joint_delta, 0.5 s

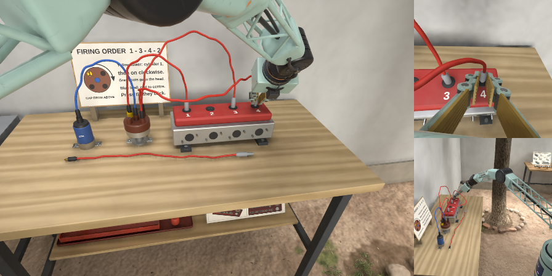R joints 51 68 49 50 36 -75, 936 -857 161, 69 -12 -71, -18 -98 0, 17. Torso joints 157. Base. Camera 149 -496 569, 80 -17 -58, -19 -98 3

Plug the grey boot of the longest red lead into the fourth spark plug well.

R499513493499497499483 B500500500
